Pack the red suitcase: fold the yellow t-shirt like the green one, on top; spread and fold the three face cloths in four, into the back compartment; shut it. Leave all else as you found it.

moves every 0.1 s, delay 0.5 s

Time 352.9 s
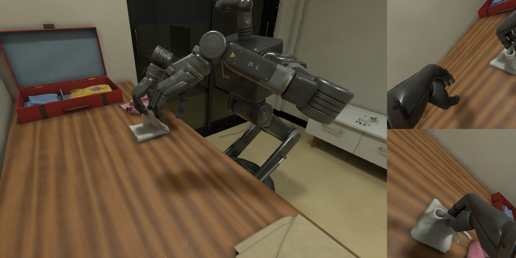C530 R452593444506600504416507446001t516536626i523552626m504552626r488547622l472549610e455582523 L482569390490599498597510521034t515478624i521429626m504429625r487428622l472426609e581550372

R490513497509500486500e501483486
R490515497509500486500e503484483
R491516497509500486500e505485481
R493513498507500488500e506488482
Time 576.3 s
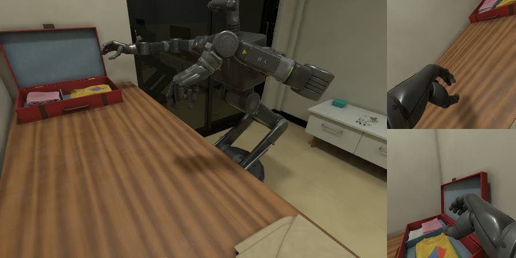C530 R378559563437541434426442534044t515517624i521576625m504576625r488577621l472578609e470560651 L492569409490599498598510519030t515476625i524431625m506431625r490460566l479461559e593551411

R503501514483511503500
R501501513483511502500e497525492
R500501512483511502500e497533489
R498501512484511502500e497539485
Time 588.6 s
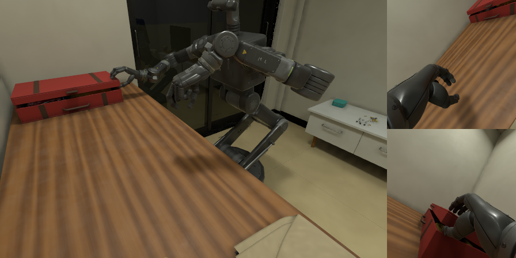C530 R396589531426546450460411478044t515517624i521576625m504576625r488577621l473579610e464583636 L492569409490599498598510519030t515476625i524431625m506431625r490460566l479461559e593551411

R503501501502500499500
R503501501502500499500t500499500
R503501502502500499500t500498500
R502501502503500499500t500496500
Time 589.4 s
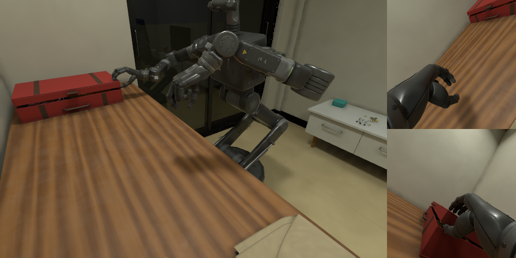C530 R398590532427550452458413474040t515521624i521576625m504576625r488577621l473579610e464581637 L492569409490599498598510519030t515476625i524431625m506431625r490460566l479461559e593551411

hold
R504494501500500499500t500497500i500503500m500503500r500503500l500503500 Lt500502500i500498500m500498500
R509489502501500499500t500492500i500508500m500508500r500509500l500507500 Lt500508500i500492500m500492500
R514482503502501498500t500486500i500514500m500514500r500514500l500513499 Lt500513500i500487500m500487500
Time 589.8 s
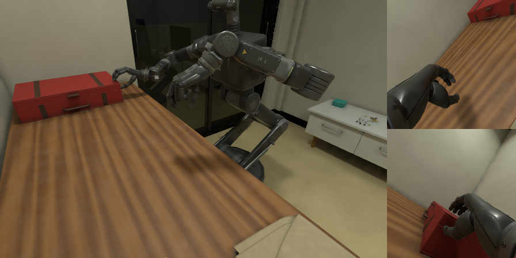C530 R398591532428552454456415472044t515517624i521576625m504576625r488577621l473579610e464581638 L492569409490599498598510519030t515476625i524431625m506431625r490460566l479461559e593551411

R518478503502502497500t500483500i500517500m500517500r500516500l500514497 Lt500517500i500483500m500483500
R518475501502502496500t500482500i500518500m500518500r500514500l500514495 Lt500518500i500482500m500482500
R518475498503502495500t500483499i500516499m500517500r500517500l500512494 Lt500519500i500482500m500482500
R516475495503503494500r500512500l500509495 Lt500518499i500486500m500482500
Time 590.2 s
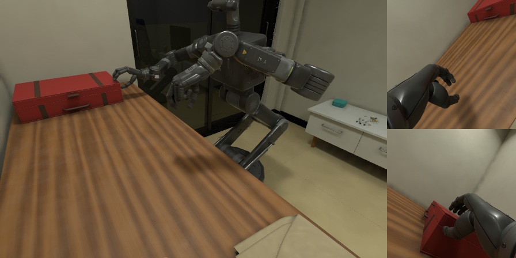C530 R399590532429553454455415472047t515516624i521578625m504578625r488578621l473581610e464580638 L492569409490599498598510519032t515476625i524430625m506430625r490460566l479461559e593551411

R516474491504504493500e485494484 Lt500513498i500490500m500486500
R515475489504505492500l499504498 Lt500507498i500494499
R515475488504505492500 Li500496499
R516477487503504493500
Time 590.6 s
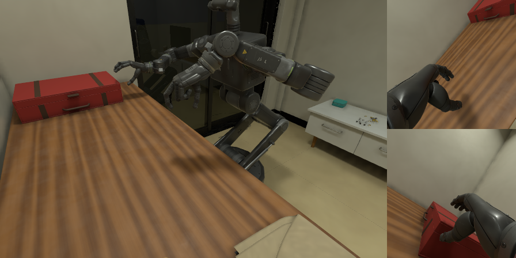C530 R405583533430557456452418471082t515499625i521596626m504595626r487595622l472596607e464576640 L492569409490599498598510519065t515493625i524413626m506413626r490460566l479461559e593551411

R516476486503504493500
R515478484503504493500
R515478483503504493500
R514480483503504494500
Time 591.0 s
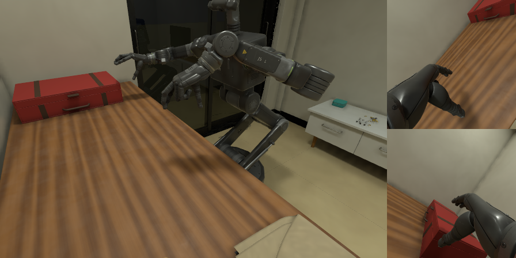C530 R412573529434566464441425469096t515488623i521606624m504606626r487606622l473602603e458573634 L492569408490599498598510519096t515511623i524397625m507394626r490460566l479461559e593551411

R515479482503504494500
R514480481504504494500e485485453
R514481481503504494500e488483455
R511485485502503496500
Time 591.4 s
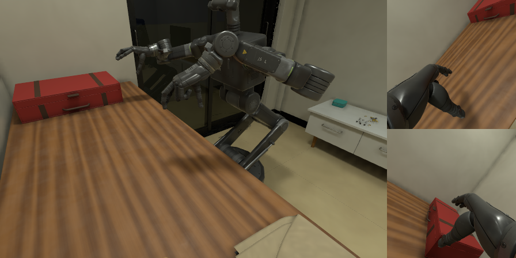C530 R418564524439574471433433470096t515488623i521606624m504606626r487606622l472604602e450574621 L492569409490599498598510519096t515512623i524394624m507393626r490460566l479461559e593551411

R508490489502502497500
R504495495
R502498499500501499500
R500499502
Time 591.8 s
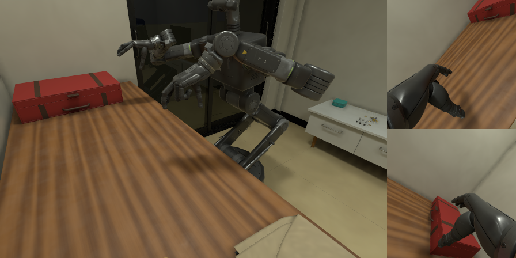C530 R424557516444580477426440470096t515488623i521606624m504606626r487606622l472604602e443570603 L492569408490599498598510519096t515512623i524394624m507393626r490460566l479461559e593551411

hold
hold
hold
hold
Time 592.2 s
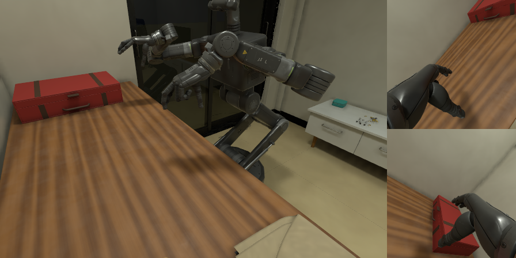C530 R426554512447583481423444471096t515488623i521606624m504606626r487606622l472604602e441566592 L492569408490599498598510519096t515512623i524394624m507393626r490460566l479461559e594551411

R500499502
hold
hold
hold
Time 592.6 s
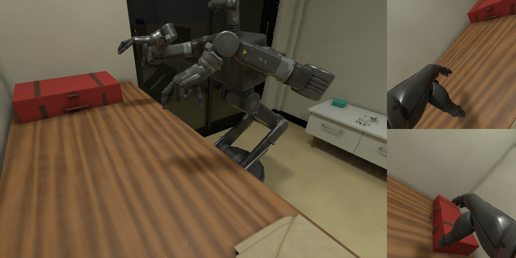C530 R426554512447583481422444472096t515488623i521606624m504606626r487606622l472604602e441566592 L492569408490599498598510519096t515512623i524394624m507393626r490460566l479461559e594551411

hold
hold
hold
hold
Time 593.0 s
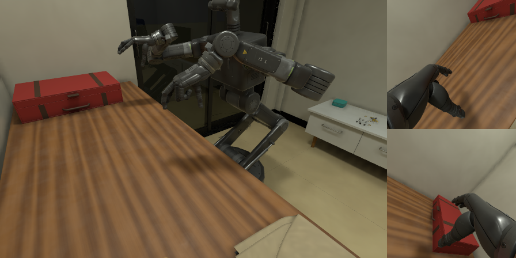C530 R426554512447583481422444472096t515488623i521606624m504606626r487606622l472604602e441566592 L492569408490599498598510519096t515512623i524394624m507393626r490460566l479461559e594551411

hold
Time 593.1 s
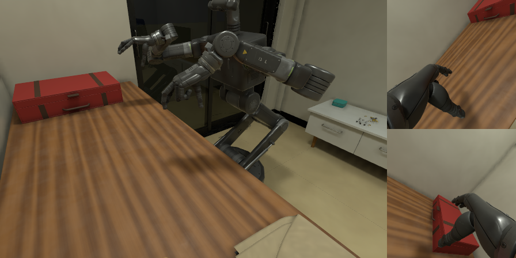C530 R426554512447583481422444472096t515488623i521606624m504606626r487606622l472604602e441566592 L492569408490599498598510519096t515512623i524394624m507393626r490460566l479461559e594551411

hold
hold
hold
hold
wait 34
done
